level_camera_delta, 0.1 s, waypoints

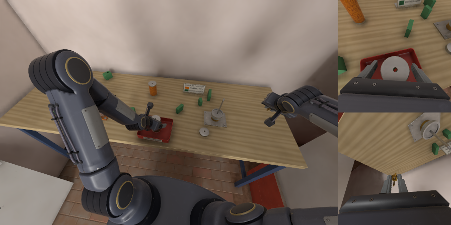R 460 469 393, 31 79 53, -78 -11 62, 16. L -71 652 441, 32 77 55, 87 0 -50, 95. Base. Camera 723, 0 79 61, 100 0 0

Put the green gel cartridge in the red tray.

R500500500500500500484 L500500500500501500502 B500500500
